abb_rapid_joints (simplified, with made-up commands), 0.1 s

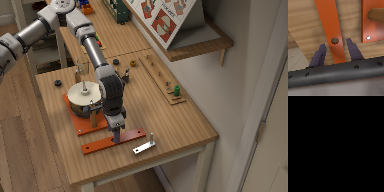R joints -31 104 103 121 84 72 -88, 610 -188 42, 0 0 -100, -1 100 0, 52. Torso joints 663. Base. Camera 344 -1037 1028, 30 68 -67, 92 -40 2
MoveAbsJ [-31.2,104.0,102.9,120.9,84.1,72.2,-87.6], v10, fine, tool0;
g_MoveTo 52.1;
Set_torso [663.4];
Set_base [0.0,0.0,0.0];

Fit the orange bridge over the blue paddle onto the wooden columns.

MoveAbsJ [-31.1,104.0,103.1,121.3,85.1,71.8,-87.4], v30, fine, tool0;
Set_base [0.1,0.1,0.0];
